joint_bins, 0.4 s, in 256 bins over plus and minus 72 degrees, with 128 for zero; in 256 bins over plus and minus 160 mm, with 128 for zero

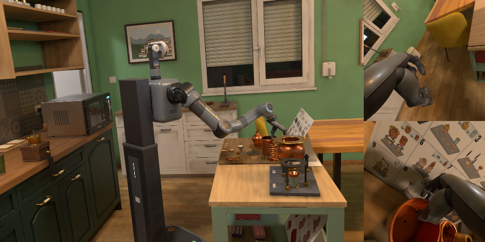R joints 20 35 -3 82 13 -85 54, 594 -472 881, -11 14 -98, 61 -77 -18, 34, tips 17 22 123, 26 72 124, 6 72 125, -15 72 121. L joints 10 37 10 126 39 -97 13, 521 352 1056, 0 0 -100, -100 9 0, 17, tips 17 -23 108, 26 -69 109, 6 -44 75, -13 -40 66. Torso joints 700. Base. Camera -1165 -1654 1464, 63 75 -20, 75 -65 -8

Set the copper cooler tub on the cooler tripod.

128 128 128 128 128 128 128 59 128 133 128 128 123 128 128 122 128 129 121 128 128 128 128 128 128 128 128 45 128 128 128 128 128 128 128 128 128 128 128 128 128 128 128 128
